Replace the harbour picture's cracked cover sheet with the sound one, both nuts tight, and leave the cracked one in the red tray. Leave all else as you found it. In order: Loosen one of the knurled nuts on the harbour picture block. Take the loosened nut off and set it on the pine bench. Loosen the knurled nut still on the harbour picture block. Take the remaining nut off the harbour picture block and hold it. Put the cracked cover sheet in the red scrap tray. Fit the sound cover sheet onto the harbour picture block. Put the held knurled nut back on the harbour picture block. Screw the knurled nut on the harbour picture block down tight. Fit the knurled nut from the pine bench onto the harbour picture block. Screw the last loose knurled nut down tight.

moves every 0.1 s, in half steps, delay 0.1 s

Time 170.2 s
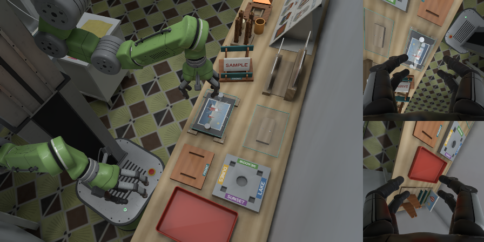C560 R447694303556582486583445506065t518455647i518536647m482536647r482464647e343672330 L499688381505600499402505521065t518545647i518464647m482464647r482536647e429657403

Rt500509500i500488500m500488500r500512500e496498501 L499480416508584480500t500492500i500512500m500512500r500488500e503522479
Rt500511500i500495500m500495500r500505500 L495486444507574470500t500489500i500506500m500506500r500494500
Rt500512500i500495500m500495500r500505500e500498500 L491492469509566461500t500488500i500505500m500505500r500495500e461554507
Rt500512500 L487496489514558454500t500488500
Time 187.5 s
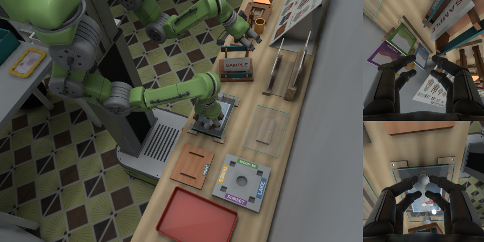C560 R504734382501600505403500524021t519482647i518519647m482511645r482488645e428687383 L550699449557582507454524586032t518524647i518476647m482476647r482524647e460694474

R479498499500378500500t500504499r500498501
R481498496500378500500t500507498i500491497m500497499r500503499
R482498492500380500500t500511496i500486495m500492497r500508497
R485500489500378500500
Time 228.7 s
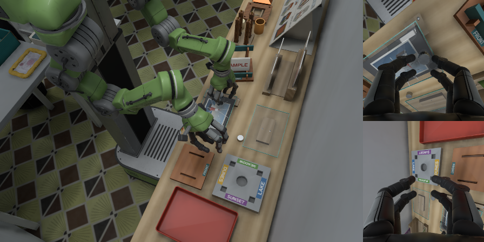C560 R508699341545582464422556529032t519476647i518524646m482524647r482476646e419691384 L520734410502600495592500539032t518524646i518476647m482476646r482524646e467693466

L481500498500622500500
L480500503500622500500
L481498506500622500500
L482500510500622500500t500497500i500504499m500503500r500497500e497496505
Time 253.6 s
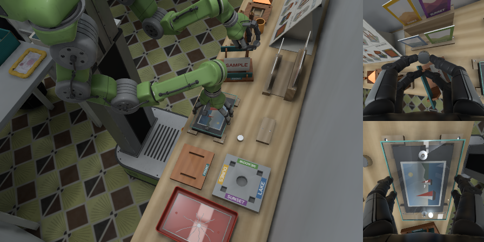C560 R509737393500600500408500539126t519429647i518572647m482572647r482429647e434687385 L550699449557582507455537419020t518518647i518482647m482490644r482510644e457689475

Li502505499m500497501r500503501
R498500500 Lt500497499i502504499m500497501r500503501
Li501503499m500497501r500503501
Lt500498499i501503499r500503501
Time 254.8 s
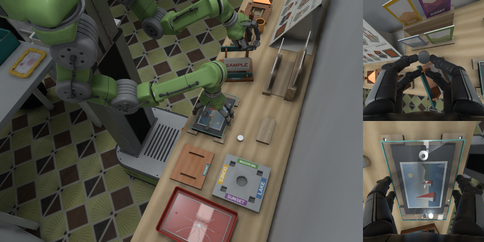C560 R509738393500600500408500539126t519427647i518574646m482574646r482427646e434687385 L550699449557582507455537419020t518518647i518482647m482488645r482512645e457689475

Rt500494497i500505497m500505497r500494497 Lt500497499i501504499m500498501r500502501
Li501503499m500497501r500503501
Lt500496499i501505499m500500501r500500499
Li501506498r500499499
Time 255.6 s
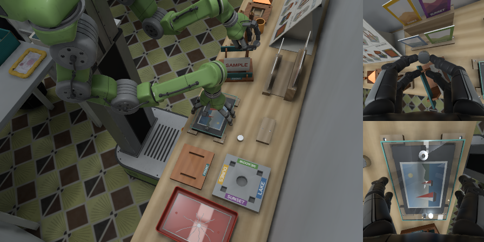C560 R509738393500600500408500539126t519420644i518579643m482579643r482421644e434687385 L550699449557582507455537419020t518518647i518482647m482487645r482513645e457689475

Lt500495498i501506498m500501500r500499500
Li501506498
R498494500 Lt500496499i501505499m500500499r500500499
R498486500 Li501505499m500499500r500501500
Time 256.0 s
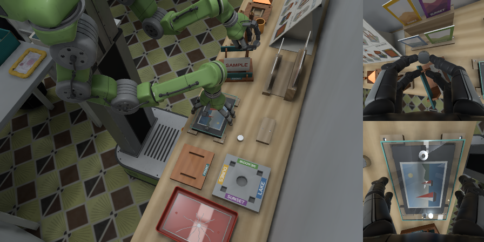C560 R509737393500600500408500539126t519420644i518579643m482579643r482421644e434687385 L550699449557582507455537419020t518518647i518482647m482488645r482512645e457689475

R497474497500498498500 Li501506499m500501500r500500499
R496456491497492497500 Lt500496498i501506498m500501500r500499500
R498434482495484495500 L493498496500500502500i501506498
R498416472492474494500 L482500486502502508500i501505498m500499500r500501500
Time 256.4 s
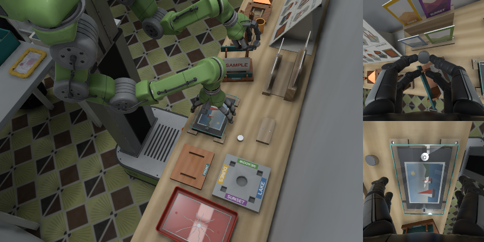C560 R509729391502600498406503534126t519420644i518579643m482579643r482421644e433684385 L550699448556582507455537419020t518518647i518482647m482488645r482512645e458688475

R497406460490464492500 L467504471502504518500i502506498m500501500r500499500
R494406448485454489500 L446510453502508528500i502506498
R493416436481444488500t500507503i500498502m500498502r500504503 L428514437503510538500t500495499i502508498
R494432428475436487500t500512503i500492504m500492504r500510503e476488495 L415518425503512547500t500494498i502509497m500502499r500498499e510472491
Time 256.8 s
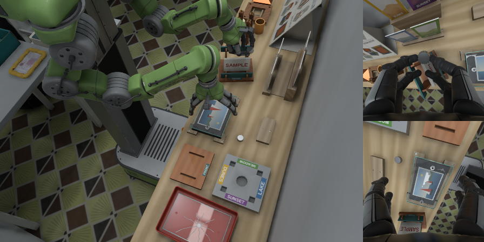C560 R509710380512599491401512501126t519422644i518579643m482579643r482421644e429675384 L540702439540591506445529422020t518518647i518482647m482489645r482511645e460683474

R496452419469430489500t500512502i500489503m500489503r500513502 L410524420502512551500i502509497m500502499r500498499
R494472413463426490500t500506501i500488502m500488502r500512501e469518497 L415536423499512549500i502508497
R495482407459422491500t500501500i500489500m500489500r500511500e459518501 L423552432498510544500i502508497
R493486407455422494500i500488500m500489500r500512500 L438572446498508535500i502508497
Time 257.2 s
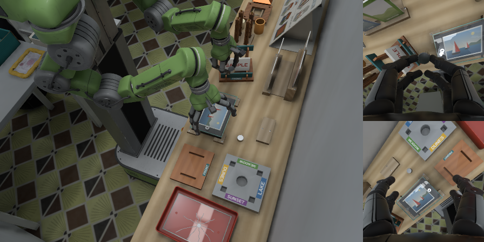C560 R509702362528593478416513447116t519433647i518565647m482565647r482437647e422678383 L521710423509599505432510427019t518518647i518483647m482491644r482509644e463674470

R494486411454428496500t500504500i500488500m500489500r500512500 L457586463498506525500i502508497m500499500r500501500
R494488421454438498500t500509500i500488500m500488500r500512500 L475588479497504515500i502507497e500528500
R496492437461450499500t500511500i500488500m500488500r500512500 L488576491497502507500i502507497
R496494458471466500500t500510500i500488500m500488500r500512500 L494554499t500493498i502509497m500501500r500499500
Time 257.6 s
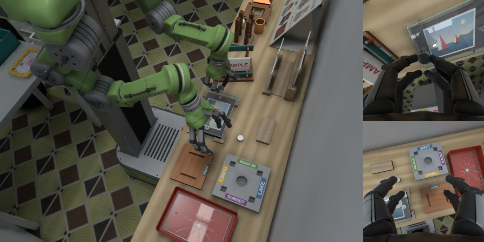C560 R508699344542584467449492414092t519442647i518550647m482550647r482452647e415680385 L515727418496600505429501429020t518518647i518482646m482490644r482510644e464678469

R498496476484482500500t500509500i500488500m500488500r500512500e495514503 L498530500t500492498i502512497m500504499r500496499e495510505
R498498490492492500500t500509500i500488500m500488500r500512500e500512500 L498514500t500491497i502513496m500505498r500495498e497506503
Rt500509500i500488500m500488500r500512500 Lt500493497i502511496m500502499r500498499e499504502
R498498500t500510500i500488500m500488500r500512500 Lt500494498i502508497m500498501r500502501
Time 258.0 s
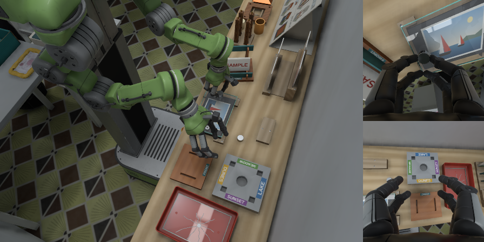C560 R508699341545582465457485411066t519453647i518536647m482536647r482466647e414682385 L515731418496600504429500429019t518517647i518483647m482493643r482507643e464680469

Rt500510500i500488500m500488500r500505500 Lt500496499i502506498m500496502r500504502
Rt500511500i500495500m500495500r500505500 Lt500496499i502505499m500495502r500505502
Rt500512500i500495500m500495500r500504500 Lt500497499i502504499m500496501
Rt500512500i500498500 Li502504499m500497501r500503501
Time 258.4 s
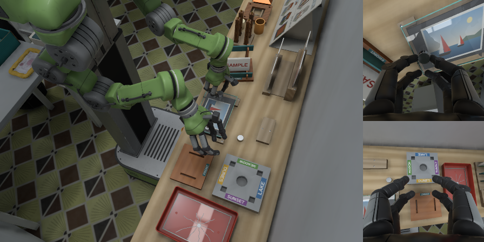C560 R508699341545582464457485411043t519467647i518526647m482526647r482474647e414682385 L515731418496600504429500429020t518518647i518482647m482488645r482512645e464680470

Rt500505499i500490498m500490498r500509498 Li501504499m500497501r500503501
Rt500502500i500499500m500499500r500501500 Li501504499m500499501r500501501
Rt500503500 Li501505499m500500499
Rt500503500 Li501505498m500501499r500499499
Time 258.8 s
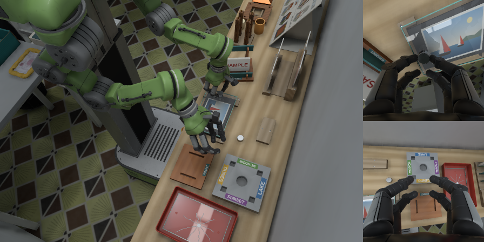C560 R508699341545582464457485411032t519474647i518522646m482522646r482478646e414682385 L515731418496600504429500429020t518518647i518482647m482486646r482514646e464680470

Li501505499
Li501505498
Lt500495499i501507498m500501500r500499500
L500502502i501507498
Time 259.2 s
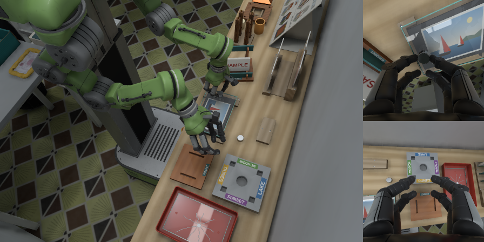C560 R508699341545582465457485411032t519476647i518523647m482524647r482477647e414682385 L515731418496600504429500429020t518518647i518482647m482487645r482513645e464680470

L500504502i501507498
L500508502t500496498i502506498
L499510502i502506498
L499510502t500497498i502505498m500499500r500501500
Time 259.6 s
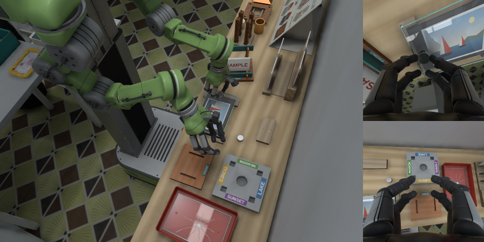C560 R508699341545582465457485411032t519476647i518523647m482524647r482477647e414682385 L515733418496600504429500429020t518518647i518482647m482488645r482512645e464681470

R499498502 L498508500t500497499i502505498
Lt500495499i502506498m500501500r500499500
L500502500498504500500i502507498
L505500505498540500500t500495498i502508497m500502499r500498499
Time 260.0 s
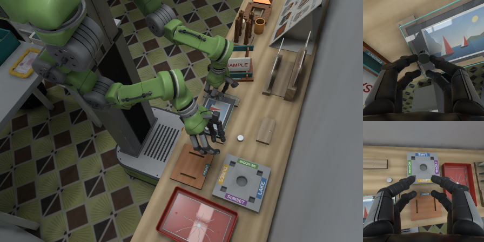C560 R508699341545582464457485411032t519476647i518523647m482524647r482477647e414682385 L515734418496600504429500430020t518518647i518482647m482488645r482512645e464682470

L510498508500586500500i502506498m500501500r500500499
L516498507500614500500i502506498
R500500500 L517498504500622500500i502506498r500501500
L516498500500622498500t500494498i502509497m500502499r500498500
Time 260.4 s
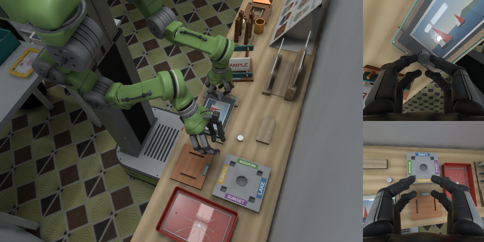C560 R508699341545582465457485411032t519476647i518523647m482524647r482477647e414682385 L518734419499600505400499496020t518518647i518482646m482489645r482511644e464685469

L516498496500622498500t500493498i502511497m500504498r500496499
L515498493500622500500t500492498i502512496m500504498r500495499
L514498489500622500500t500493498i502511497r500497499
L511498485500622500500t500495498i502509497m500499500r500501500
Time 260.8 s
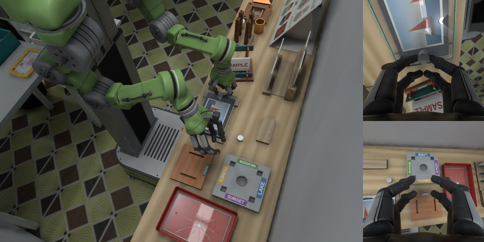C560 R508699341545582465457485411032t519476647i518523647m482524647r482477647e415682385 L522734418504600503433500574019t519517647i518482647m482492643r482507644e466689468

L507498484500622500500t500496498i502507498m500497501r500503501
L502498483500624500500t499497499i502505499m500495502r500505502
L498498482500622500500i502505499
L494498483500622500500i502506498
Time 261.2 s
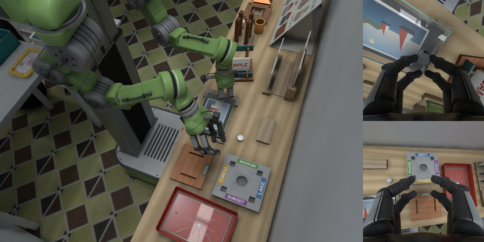C560 R508699341545582465457485411032t519476647i518523647m482524647r482477647e415682385 L523734414505600499516500599020t518518647i518482647m482488645r482512645e467692466

L491498486498622500500t500497499i502506498
L487498489498622500500i502505498r500501500
L484498491500622500500i502505498m500499500
L482498492500622498500i502505498
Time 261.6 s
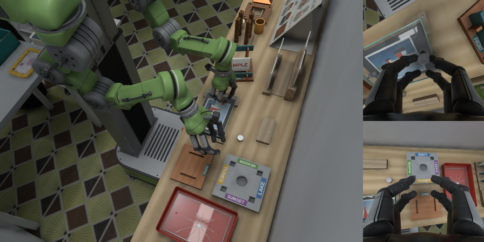C560 R508699341545582465457485411032t519476647i518523647m482524647r482477647e415682385 L521734410502600495587500550020t518518647i518482647m482487645r482513645e468695465

L481498496500622498500i502507498m500501500r500499500
L480498501500622500500t500495498i502508497m500503499r500497499
L481498505500622500500i502509497e499498502
L481498508500622500500i502508497e497490505
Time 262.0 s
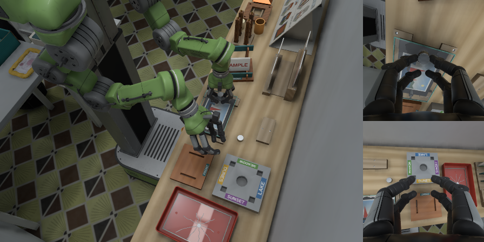C560 R508699341545582465457485411032t519476647i518523647m482524647r482477647e414682385 L517734410498600495593500464020t518517647i518482647m482489645r482511645e467696466

Re499504502 L482498512500622500500i502508498e493482506
L485498516500622500500i502507498
L490498519500620500500t500496499i501506498m500499500r500501500
L495498513500586500500t500498499i501502499m500499500r500501500
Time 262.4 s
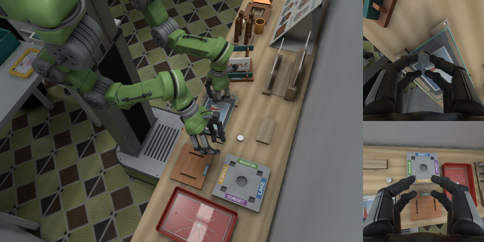C560 R508699341545582465457485411032t519476647i518523647m482524647r482477647e414682385 L514734413495600498532500405020t518518647i518482647m482490644r482510644e466695467

L497498507500540500500t500500499i500499500
Lt500501500i500499500m500499500r500501500
Lt500502500i500498500m500498500r500502500
L498498500500500500500t500502500i500498500m500497500r500503500
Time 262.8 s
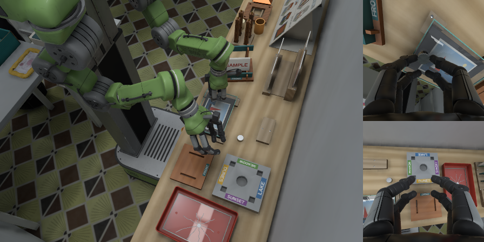C560 R508699341545582465457485411032t519476647i518523647m482524647r482477647e414681385 L514734414494600499514500401023t518520647i518480647m482488644r482512644e466695467

Lt500504500i500496500m500494501r500506501e497492505
Lt500504500i500496500m500491501r500509501
L499500502m500492502r500509502
L500500500500496498500m500494501
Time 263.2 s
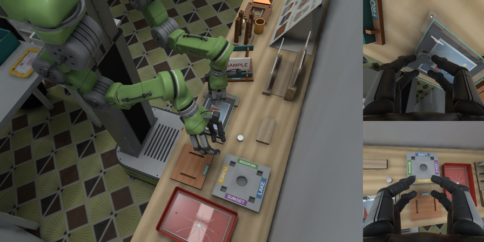C560 R508699341545582465457485411032t519476647i518523647m482524647r482477647e414681385 L514734414494600499514500401032t518524647i518476647m482480646r482520646e466694467

L501500496500460498500m500496501
L502498489500414500500r500502500
L505498487500384500500
L509498488500378500500
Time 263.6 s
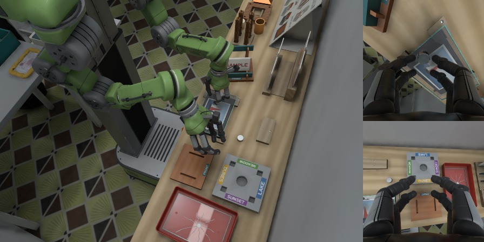C560 R508699341545582465457485411032t519476647i518523647m482524647r482477647e414681385 L515734412496600497562500421032t518524647i518476647m482477646r482523646e466693467

L514498491500378500500
L515498494500378500500
L516498498500378500500
L517500502500378498500
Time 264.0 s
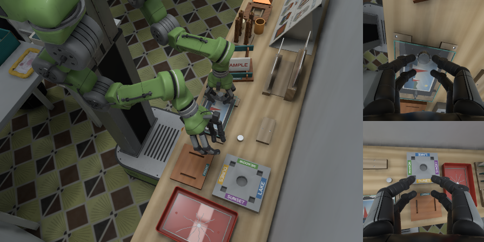C560 R508699341545582465457485411032t519476647i518523647m482524647r482477647e414681385 L518734410499600495600501499032t518524647i518476647m482476646r482524646e466690467

L517498504500378498500
L514498509500378500500
L511498514500378500500
L508500517500378500500
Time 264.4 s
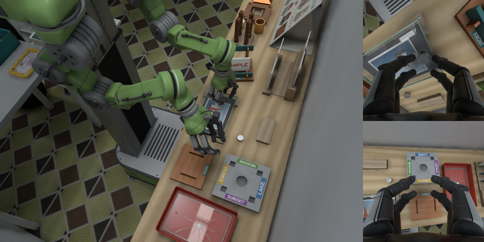C560 R508699341545582465457485411032t519476647i518523647m482524647r482477647e414681385 L522734412504600497564500577032t518524647i518476647m482476646r482524646e466686467

L506498517500376498500
L502498518500378498500
L498498519500378500500
L494498518500378500500e497488505
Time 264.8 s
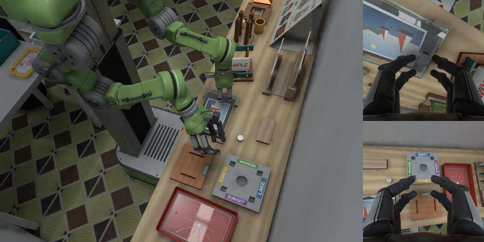C560 R508699341545582465457485411032t519476647i518523647m482524647r482477647e414681385 L522734415505600501480500598032t518524647i518476647m482476646r482524646e465682468

L491498516500378500500
L487500515500378500500
L485498514500376500500
L483498508500378500500
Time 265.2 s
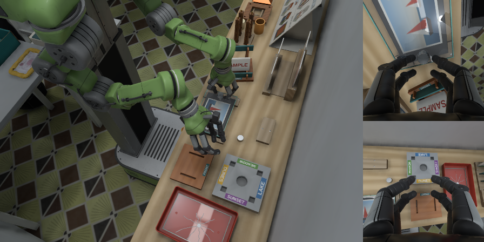C560 R508699341545582465457485411032t519476647i518523647m482524647r482477647e414682385 L520734419502600505411500546032t518524647i518476647m482476646r482524646e464678469

L482498504500378500500e497490503
L480500501500378500500t500498500i500503500m500501500r500499500e497502503
L481500496500378500500t500495500i500506500m500505500r500495500e497504503
L484498491500380500500t500495500e498500500
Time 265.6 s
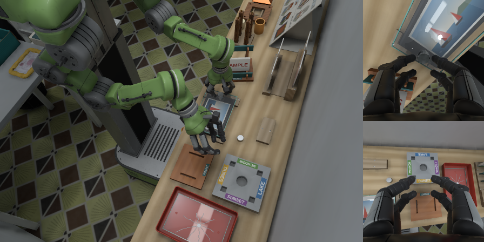C560 R508699341545582464457485411032t519476647i518523647m482524647r482477647e415682385 L516734419498600505408500460028t518522647i518478647m482478646r482523646e463677470

L488498494500416500500t500495500i500505500m500505500r500495500
L493500497500464500500t500498499i500504498m500503499r500497499
L498500500t500487495i500520492m500517493r500483493
Lt500478490i500532484m500529486r500471486
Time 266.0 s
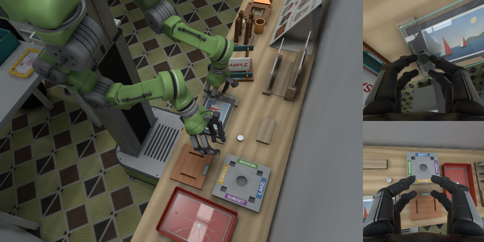C560 R508699341545582464457485411032t519476647i518523647m482524647r482477647e415682385 L515734418496600504430500429020t518518646i518482646m482486645r482514645e463676470

L499498502500504500500t500476488i500535481m500529484r500471484
L503498505500540500500t500477489i500533483m500518491r500482491
L510498508500588500500t500480491i500530486m500514493r500486493
L514498509500614498500t500481493i500527488m500512495r500488495
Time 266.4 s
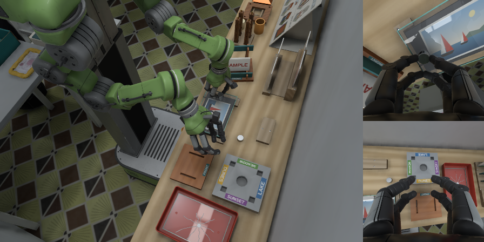C560 R508699341545582465457485411032t519476647i518523647m482524647r482477647e415682385 L516734419497600505411500453018t518517646i518483646m482495641r482505641e464678470

L515498505498620499500t500483494i500525489m500510496r500490496
L516498500500622500500t500484494i500523490m500509496r500492496
L518498496500624500500t500487495i500520492m500505498r500495498
L515498493500622500500t500490497i500516495m500501500r500499500
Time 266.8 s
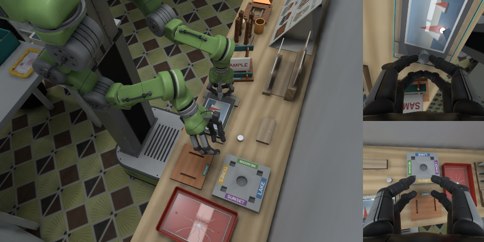C560 R508699341545582465457485411032t519476647i518523647m482524647r482477647e415682385 L520734419502600505408500539019t519517647i518483647m482494642r482506642e464682469

L512498491500622500500t500492497i500513496m500498501r500501501
L509500488500622498500t500494498i500510497m500497502r500503502
L507500484500622498500t500495498i500509497m500495501r500505501
L502498483500622500500t500496499i500507498m500495502r500506502
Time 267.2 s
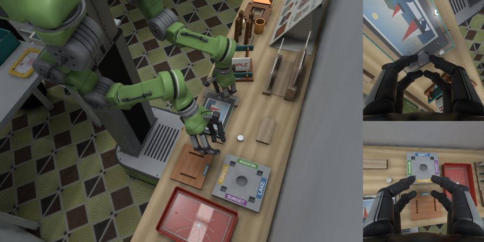C560 R508699341545582465457485411032t519476647i518523647m482524647r482477647e415682385 L523734416505600501472500596020t519518647i518482647m482491644r482509644e466686468

L498500484500622500500t500497499i500506499m500495502r500506502
L494500485500622500500t500495498i500508497m500499500r500501500
L491500486500622500500i500509497
L487500487500622500500t500494498i500510497m500502499r500498499
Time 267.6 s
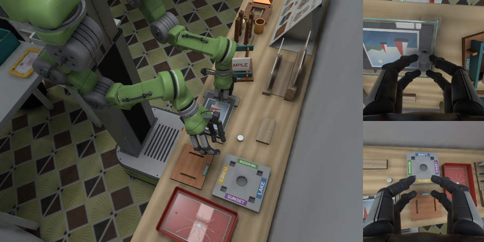C560 R508699341545582465457485411032t519476647i518523647m482524647r482477647e415682385 L522734412504600497557500582020t519518647i518482647m482488645r482513645e467689467

L485498489500622498500t500492498i500512496m500504499r500496499
L482498494500622498500t500490496i500516494m500507497r500492497
L481500498500622500500r500494497
L480500503500622500500t500492497i500513495m500501499r500499499
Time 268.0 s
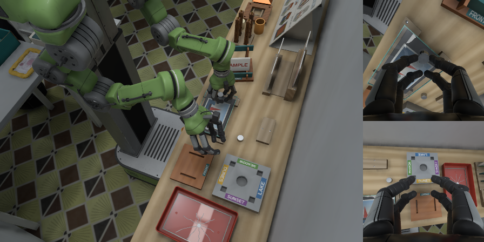C560 R508699341545582465457485411032t519476647i518523647m482524647r482477647e415682385 L519734410501600495600500508020t519518647i518482647m482493643r482507642e467692467

L481498505500622500500t500493498i501511496m500498501r500502501
L482498510500622500500i501511496
L485500514500622500500i501512496m500499501
L487500515500622500500i501511496e499502502
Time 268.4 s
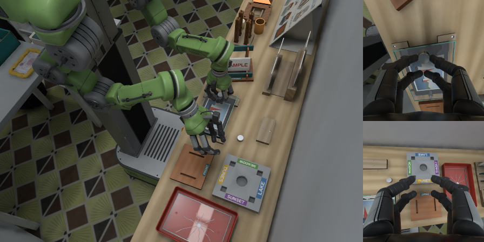C560 R508699341545582465457485411032t519476647i518523647m482524647r482477647e415682385 L515734411496600496569500428020t519518647i518482647m482492643r482509643e466694467

L491500516500620500500t500494497i501509497m500499500e499500502
L495498513500586500500t500497499i500504499m500500499
L497498507500540500500t500501500i500499500m500500499
Lt500501500m500499500r500501500
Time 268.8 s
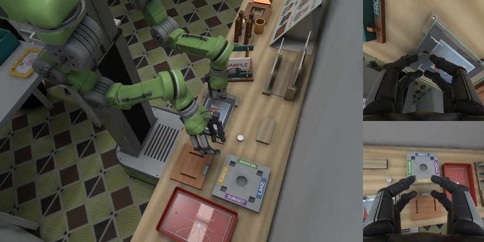C560 R508699341545582465457485411032t519476647i518523647m482524647r482477647e415682385 L514734414495600499515500401022t519519647i518482647m482491643r482509643e466694467

L500500500500502500500t500502500i500498500m500498501r500502500
Lt500502500i500498500m500497501r500503500
Lt500504500i500496500m500494501r500506501
Li500495500m500490502r500510502
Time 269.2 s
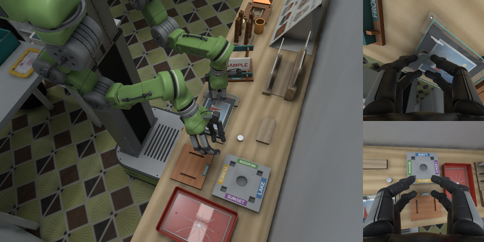C560 R508699341545582465457485411032t519476647i518523647m482524647r482477647e415682385 L514734414494600499514500401027t519522647i518479647m482488644r482512644e466694467

Li500497499m500490502r500510502
L498498500500486500500m500492502r500508502
L501498494500444498500
L504500489500404498500m500497501r500503501
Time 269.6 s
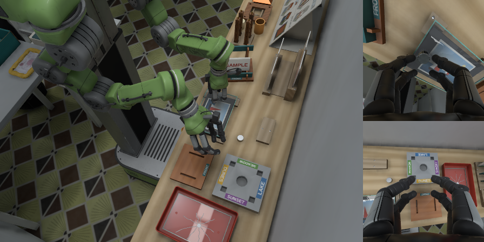C560 R508699341545582465457485411032t519476647i518523647m482524647r482477647e415682385 L514734413495600498530500405032t519524647i518476646m482478646r482522646e466693467

L507500486500388500500
L509498488500386500500
L512498491500386500500m500499500
L513500495500384500500
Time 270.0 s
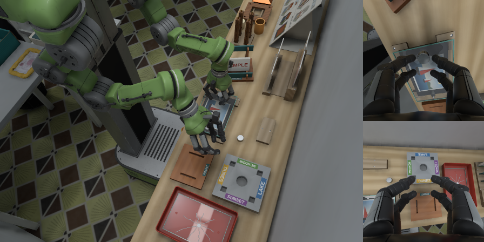C560 R508699341545582465457485411032t519476647i518523647m482524647r482477647e415682385 L516734410498600496591500458032t519524647i518476646m482477647r482523646e466690467

L516498498498384500500
L515498503498386499500
L515498505500386498500
L512500509500386500500e500494500
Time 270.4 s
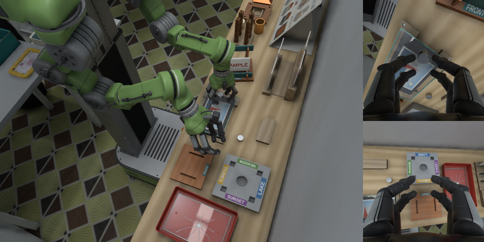C560 R508699341545582465457485411032t519476647i518523647m482524647r482477647e415682385 L520734411502600495592500539032t519524647i518476646m482476647r482524646e466687467

L513500511500386500500
L509500514500384500500
L506498515500384500500
L504498518500386500500
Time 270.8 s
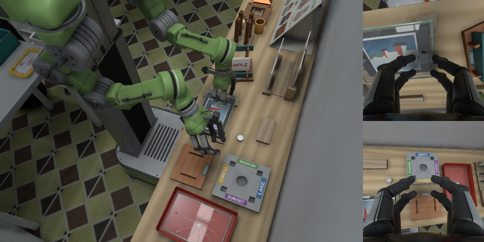C560 R508699341545582465457485411032t519476647i518523647m482524647r482477647e415682385 L523734413505600498532500595032t519524647i518476646m482476647r482524646e466685468

L500498518500386500500
L496500519500384500500
L491500516500384500500
L489498515500386498500e495486505
